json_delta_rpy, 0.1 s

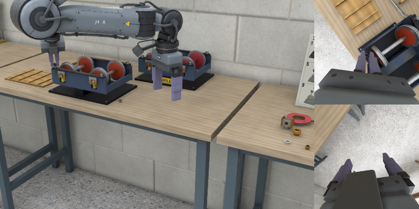R 160 -246 210, 0 0 -100, 0 -100 0, 94. L 33 447 139, 10 37 -92, 97 -26 1, 12. Base. Camera -439 -1191 638, 47 79 -39, 86 -52 0

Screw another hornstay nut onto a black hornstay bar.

{"left": {"position": {"x": 0.4, "y": 0.1, "z": -1.4}, "grip": 0.11}}
